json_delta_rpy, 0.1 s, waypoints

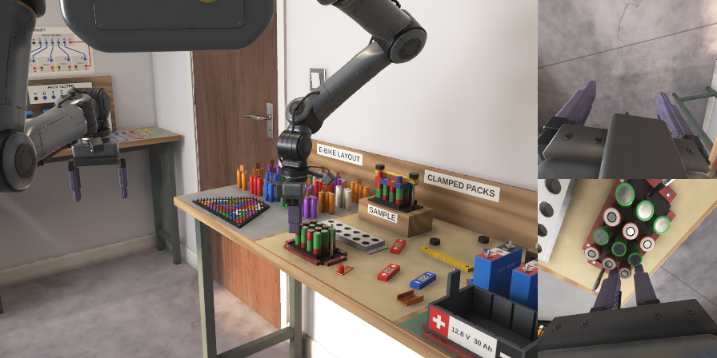R 257 -273 66, 0 0 -100, -93 36 0, 24. L 261 187 184, 0 0 -100, 0 -100 0, 94. Base. Camera -907 2 523, 95 -17 -27, -18 -98 -2

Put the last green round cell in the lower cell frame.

{"right": {"position": {"x": -0.1, "y": -1.0, "z": 2.0}, "rotation": {"roll": 0.0, "pitch": 0.0, "yaw": 0.1}}, "left": {"position": {"x": -0.2, "y": -0.1, "z": 0.4}}}
